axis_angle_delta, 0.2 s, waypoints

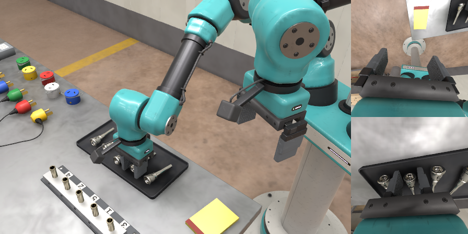R 763 -49 21, 5 3 -100, 39 -92 0, 36. L 612 229 305, 0 0 -100, 0 -100 0, 94. Camera 940 533 681, -36 -69 -63, -89 46 0

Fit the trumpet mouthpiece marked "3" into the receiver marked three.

right position: 0.0 0.0 0.7
